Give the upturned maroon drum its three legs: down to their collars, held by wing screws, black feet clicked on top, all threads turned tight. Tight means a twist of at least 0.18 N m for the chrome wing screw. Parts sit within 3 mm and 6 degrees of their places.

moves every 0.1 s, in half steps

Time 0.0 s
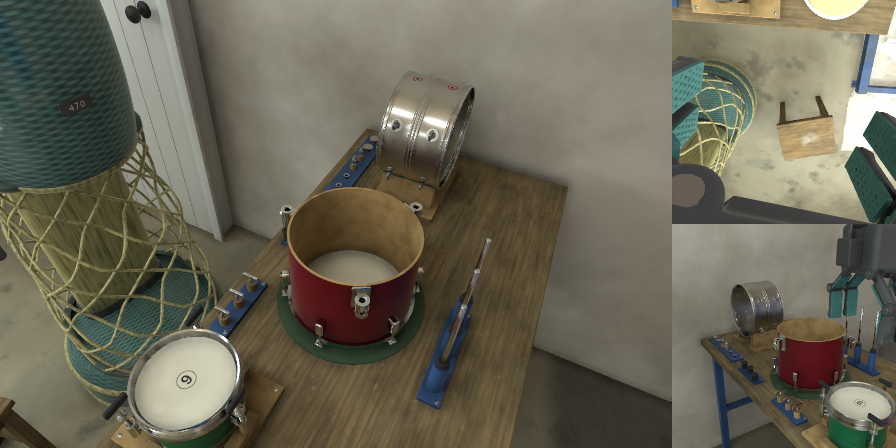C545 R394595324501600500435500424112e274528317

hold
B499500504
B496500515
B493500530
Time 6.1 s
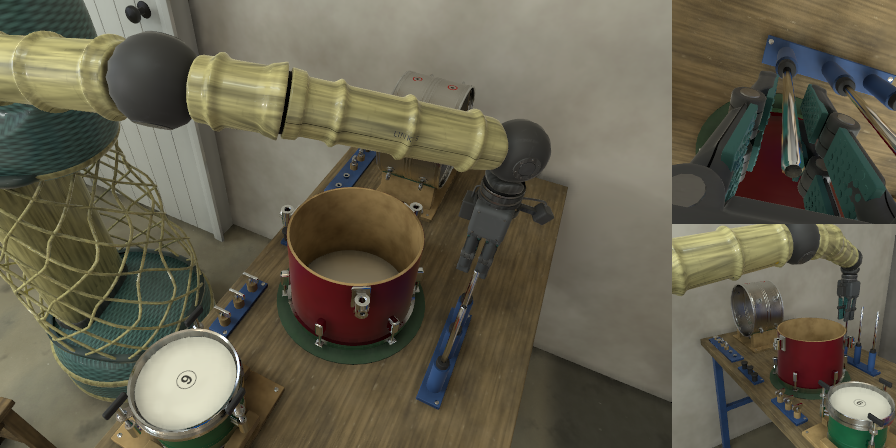C545 R563646379500600500454500411022e445566381

hold
R500498500500500500478
R500500500
hold
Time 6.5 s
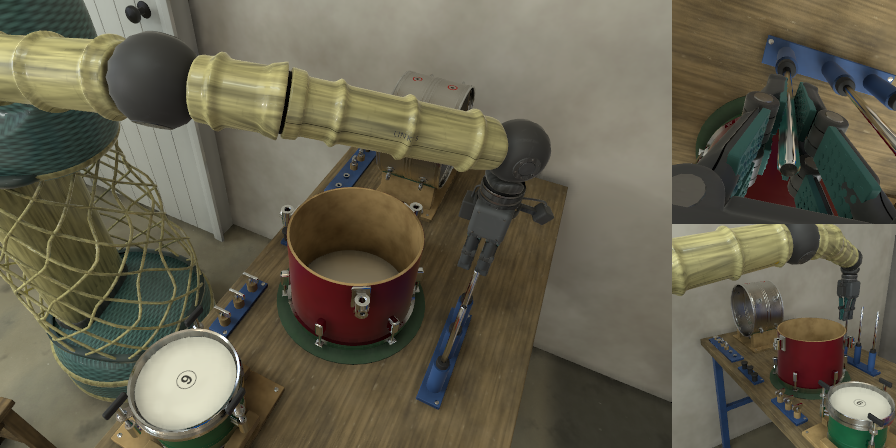C545 R563646379500600500454500411009e445566381

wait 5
R499500502
hold
hold
R499498502
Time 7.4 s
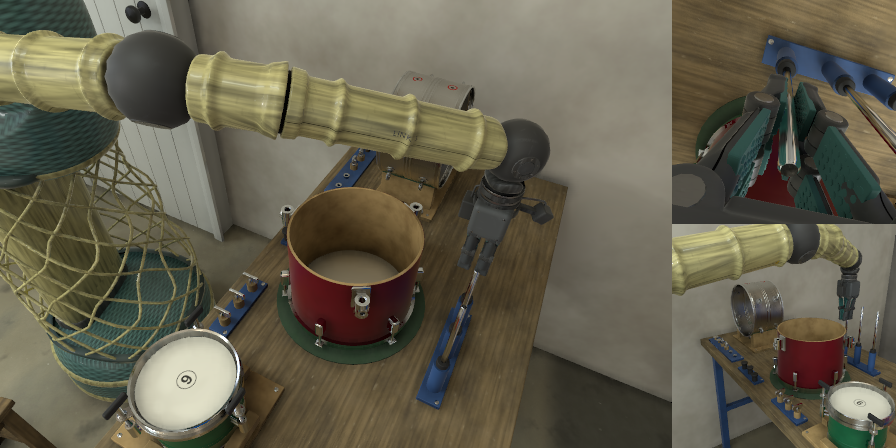C545 R563646379500600500454500411008e445566381

R499490502e499494497
R501474503e500480500
R499460502e500462500
R499450502e498454499
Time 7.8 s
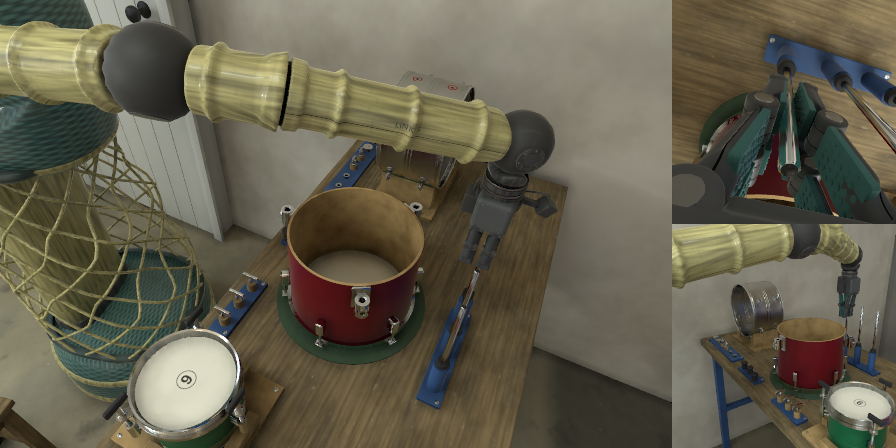C545 R563641379500600500454500411008e445562380

R499442502e498448499
R500446500e498450499
R500450500e500454500
R500454500e500456500
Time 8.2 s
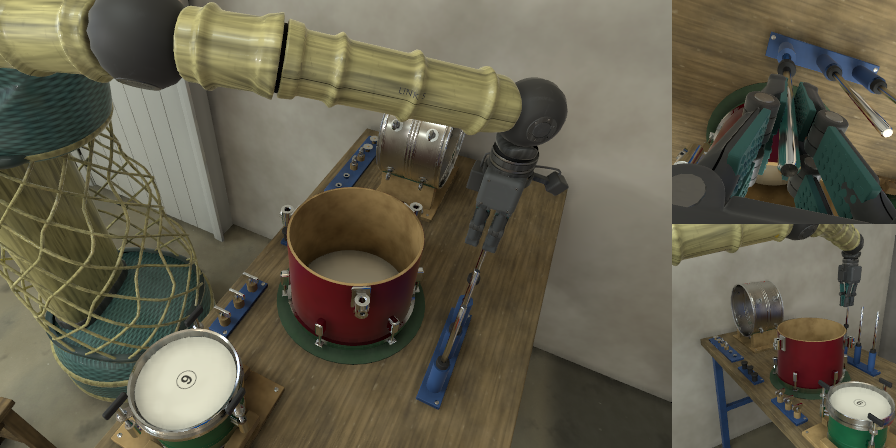C545 R563630379500600500454500411008e445551380

R499454502e500454500
R499456502e500454500
R499454502e500454500
R499454502e500456500
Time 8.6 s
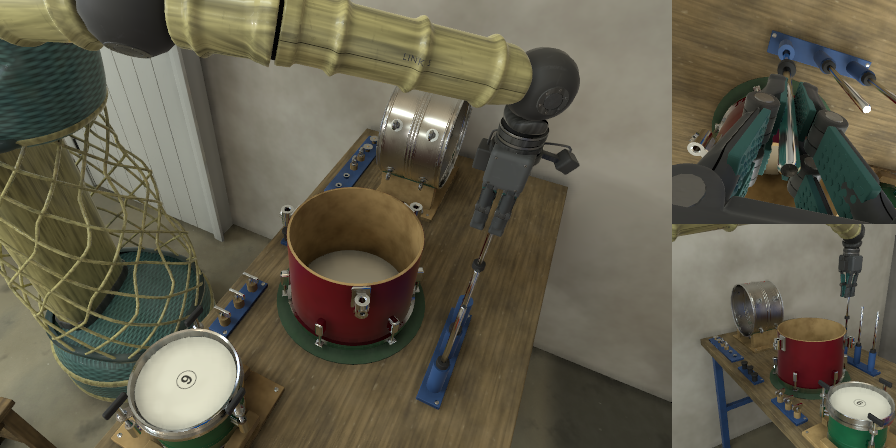C545 R563620379500600500454500411008e445541380

R500458500e500460500
R500456500e500458500
R499454502e500454500
R499458502e500458500
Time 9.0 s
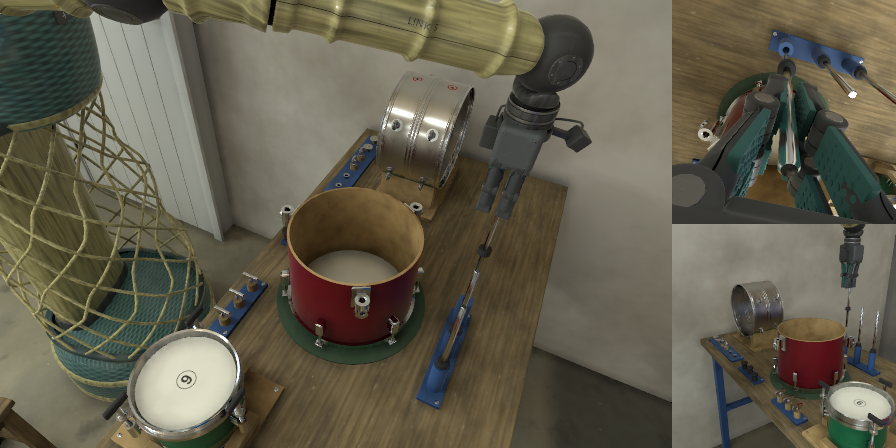C545 R563611379500600500454500411008e445532380

R499470502e501466498
R499484502
R500496500
R500500500
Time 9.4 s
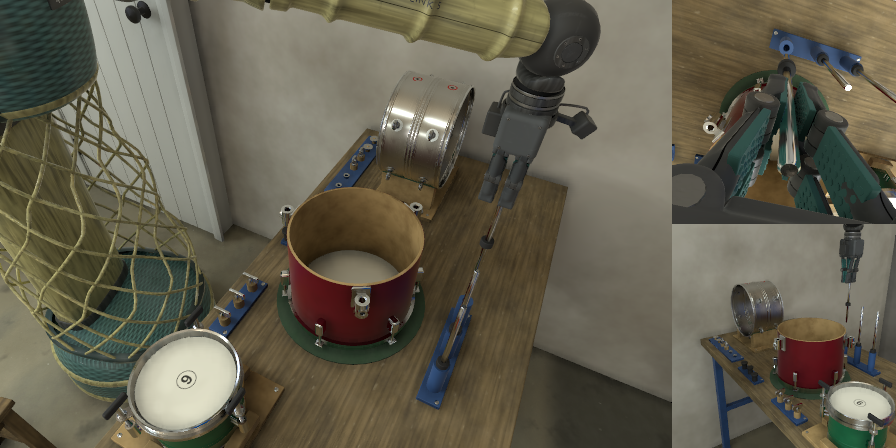C545 R563607379500600500454500411008e445528380

hold
hold
hold
R492492514
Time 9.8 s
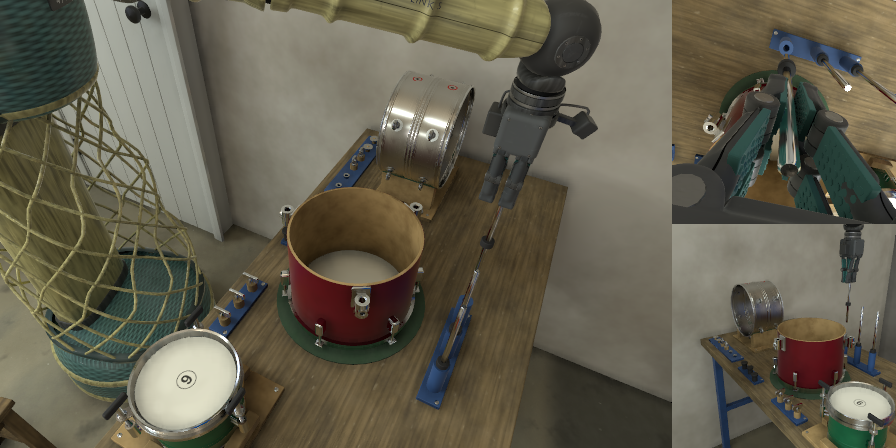C545 R563607379500600500454500411008e445528380

R483488531499500502500
R469478556498500503500
R459470578496500503500
R452468590496500500500
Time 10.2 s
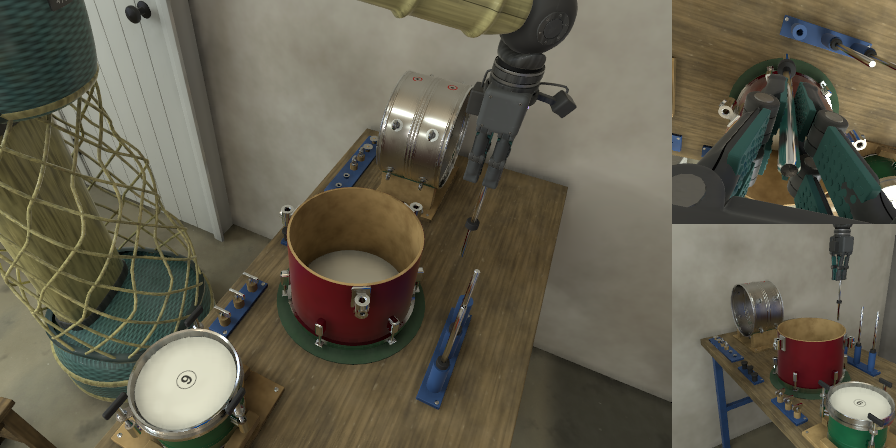C545 R557603390499600498454498411008e442517378

R449468591495500497500e476426494
R450468589497500496500e477434496
R453470584e479446500
R464476565506500501500
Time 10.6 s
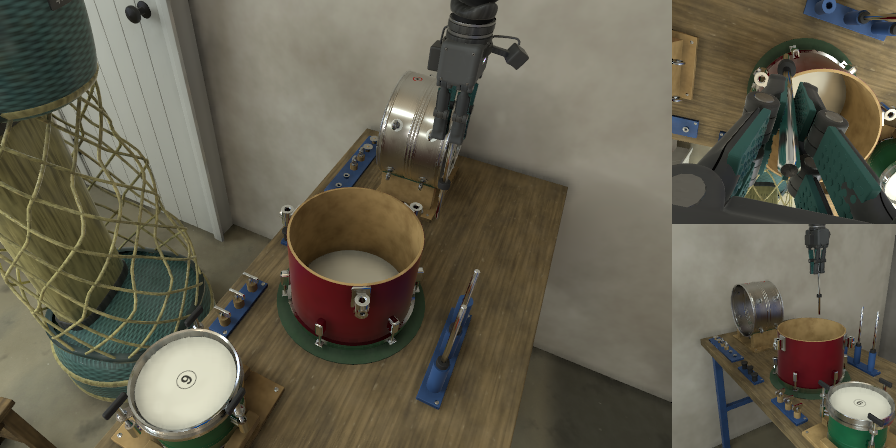C545 R546597410502600495454497411008e437502378

R478484543508500502500
R491494520508500502500
R497498505
hold
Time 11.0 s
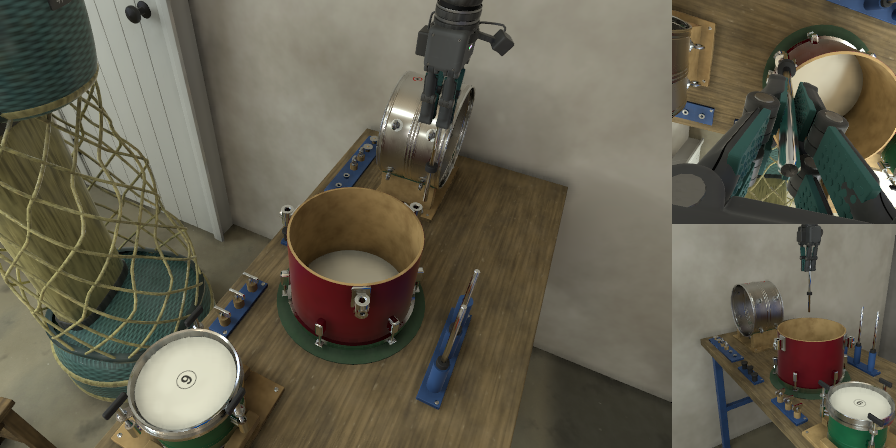C545 R543595415500600500454500411008e436500377

hold
hold
hold
R496502503
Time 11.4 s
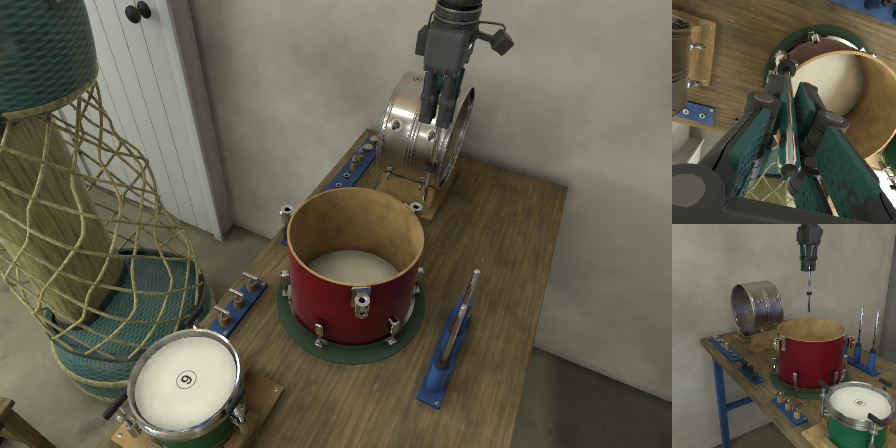C545 R543595415500600500454500411008e436500377

R494508503
R489514508
R487520511
R488522509
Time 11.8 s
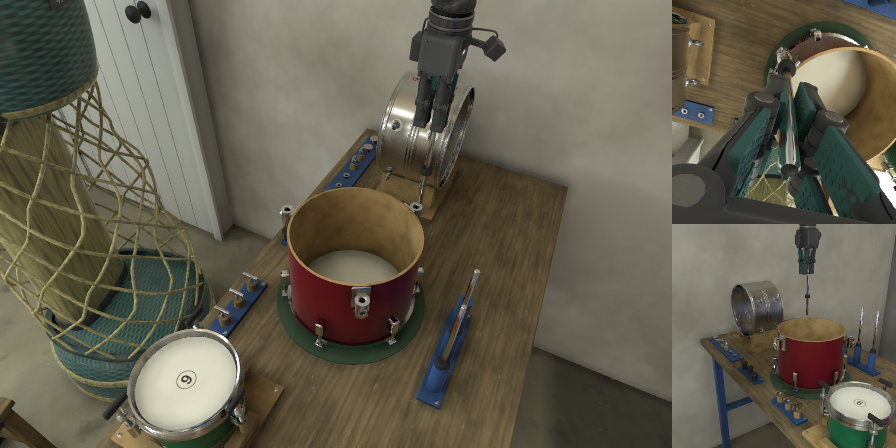C545 R541599417500600500454500411008e436500376

R493522505502500501500
R496524503
R499524502e505518496
R499518502
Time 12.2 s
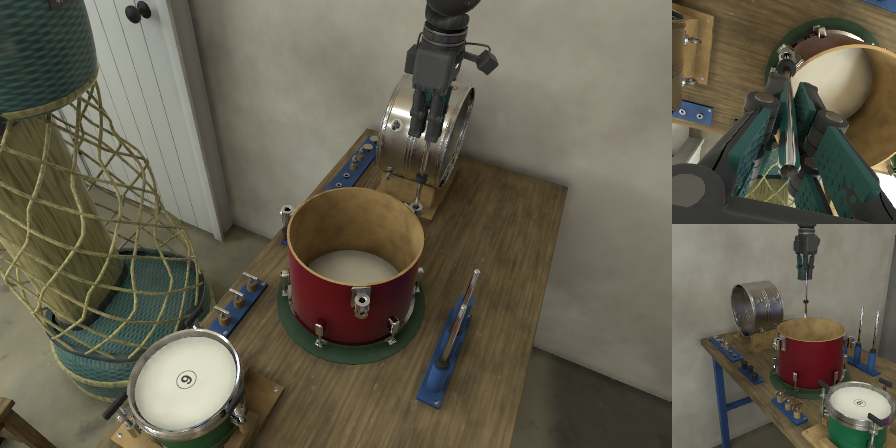C545 R540604417500600501454501411008e436503376

R500508500
R500502500
hold
R499498502
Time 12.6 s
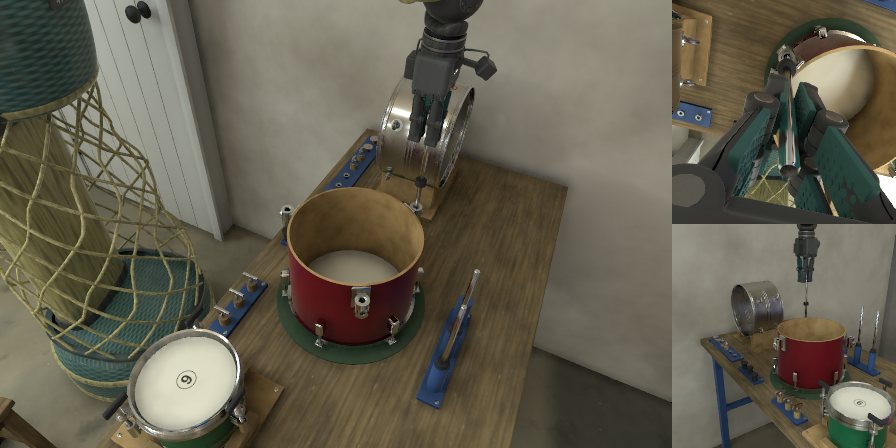C545 R540606417500600501454501411008e437504376

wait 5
R499496502
hold
hold
hold
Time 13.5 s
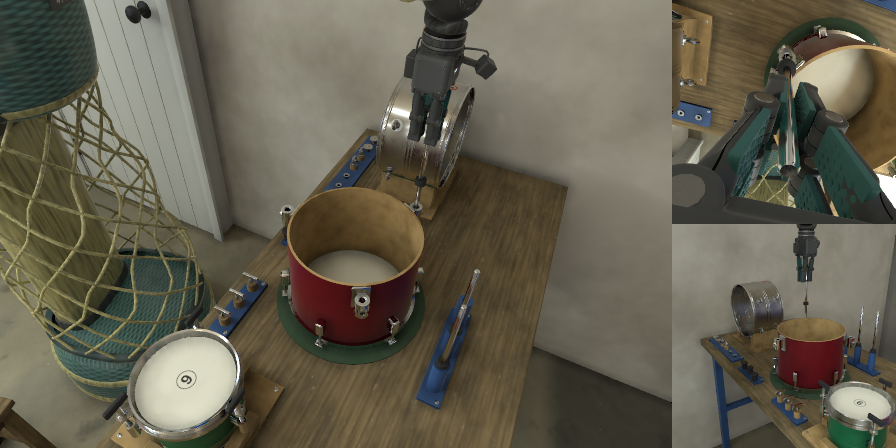C545 R540605417500600501454501411008e437504376

R500508500
R500520500
R500534500
R500544500
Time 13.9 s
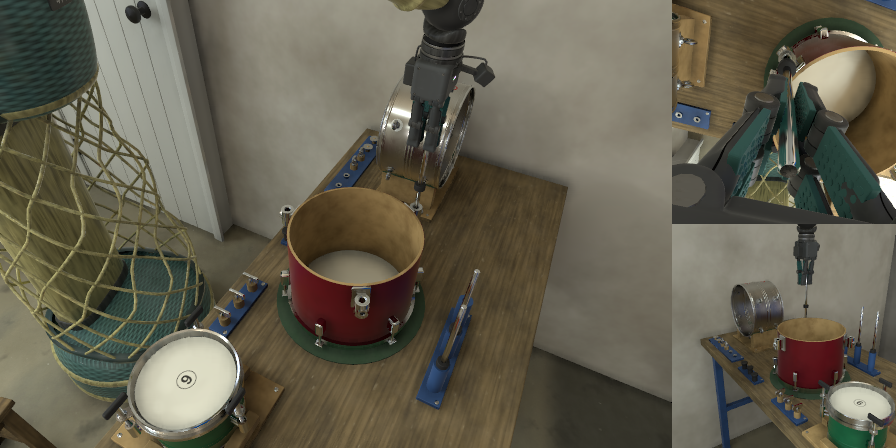C545 R540610417500600501454501411008e438506376

R497548501e509530496
R497544501e508526498
R500536500e504518500
R500524500
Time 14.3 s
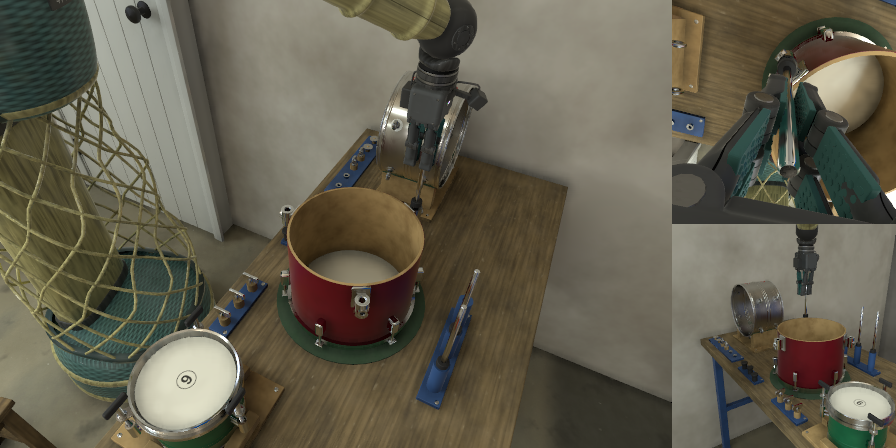C545 R540620417500600501454501411008e439511376

R499514502
R499512502
hold
R500514500
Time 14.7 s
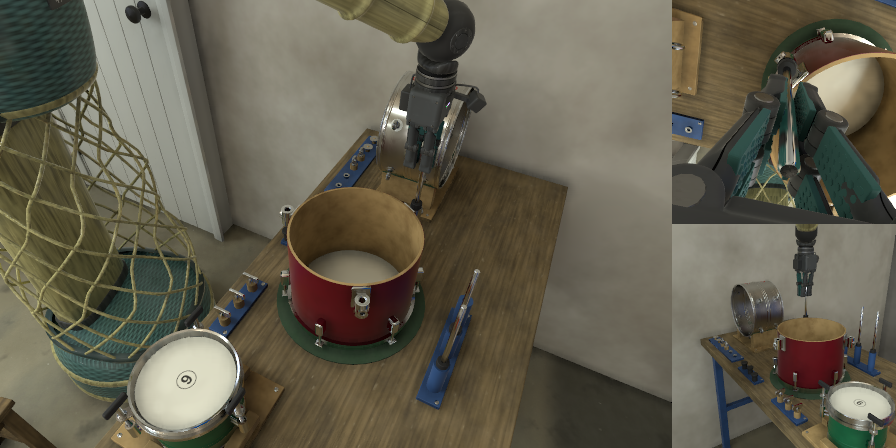C545 R540620417501600500454501411008e440512377

hold
hold
R497512501500500500535
hold
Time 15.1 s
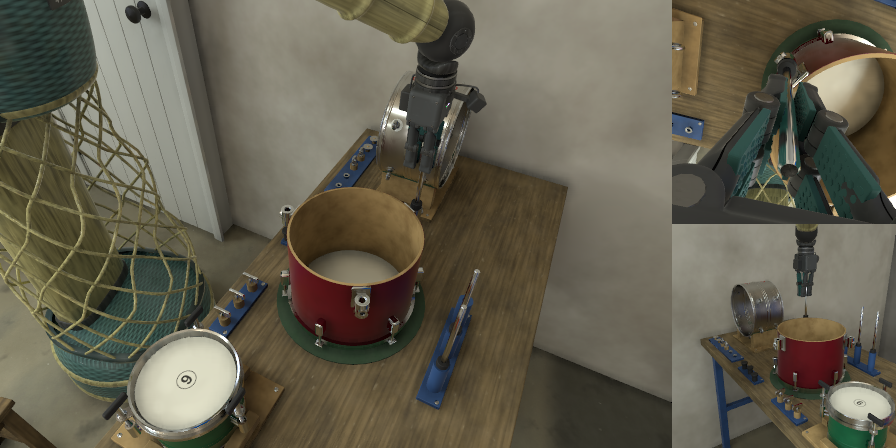C545 R540620417501600500454501411009e440511376

R499510502
R502492501
R499474502
R497458501
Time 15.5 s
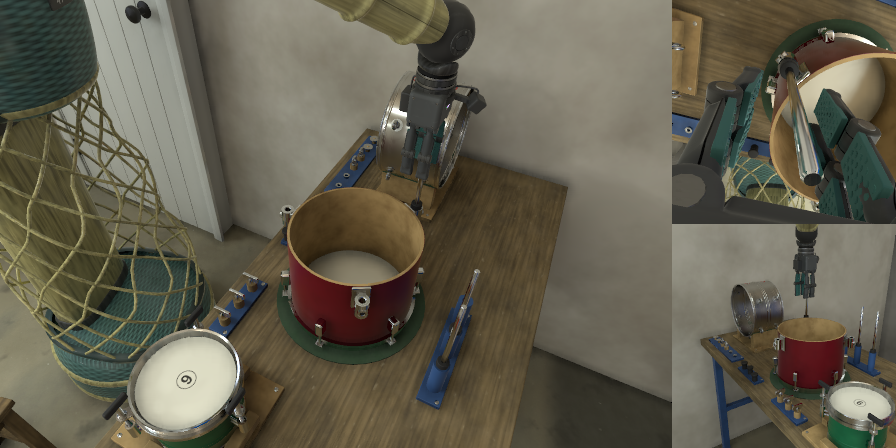C545 R540620417501600501454501411044e439511377

R500444500
R500434496e486470492
R499436481e482476483
R498444458501500503500
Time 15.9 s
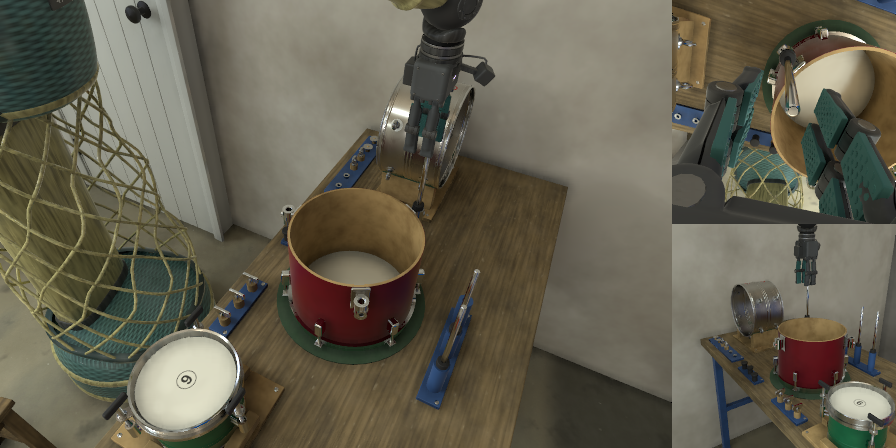C545 R540606415501600500454501411044e436504375

R500464427
R503486401e479506456
R506514387e482524454
R509530381e489538457
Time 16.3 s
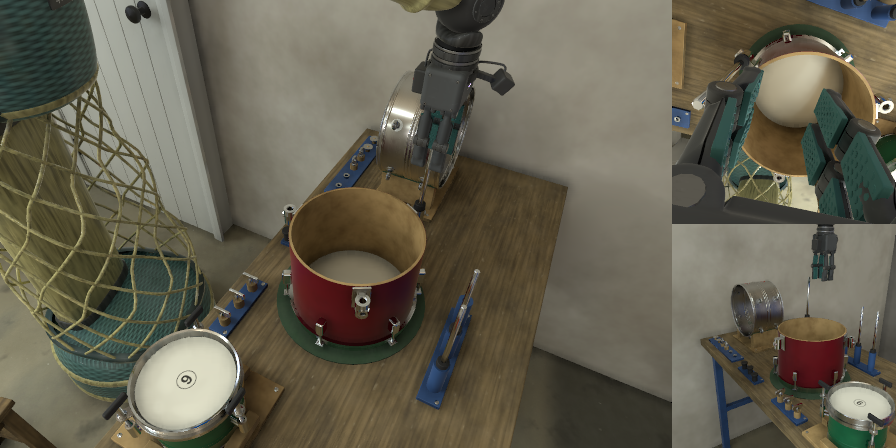C545 R541603396500600501454501411044e432505366

R510540384499500502500e493546464
R509544389e496548470
R511544389e498552474
R510544387e498552478
